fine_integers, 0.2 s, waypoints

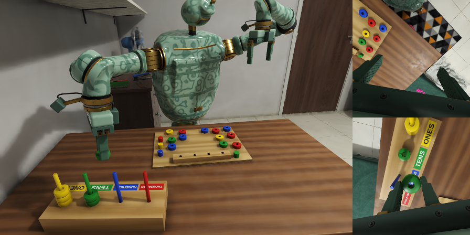R 513 -560 189, 1 -12 -99, -100 0 -1, 36. L 381 167 326, 1 0 -100, 0 100 0, 110. Camera 996 -588 477, -81 42 -42, 48 87 -5
51331,-56028,18862,21611,-21726,1378,3551,38124,16706,32611,-69,31362,61,11000

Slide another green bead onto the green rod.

52365,-58885,19382,21546,-21686,1536,7,38147,16718,32603,-99,31370,58,11000
